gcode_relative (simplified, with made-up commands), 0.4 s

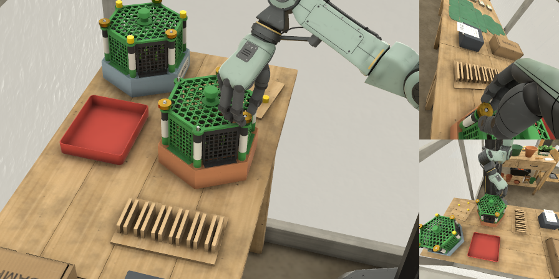R 341 -360 191, -1 3 -100, 99 12 0, 20, tips 18 36 148, 30 76 150, 8 75 150, -13 52 68. Camera 1018 432 1038, -44 -60 -67, -82 57 3

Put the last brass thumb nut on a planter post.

G91 G1 X-1.1 Y1.3 Z-0.8 A0.0 B0.0 C-33.2 S5.8
M100 (thumb) 1.3 0.1 1.3
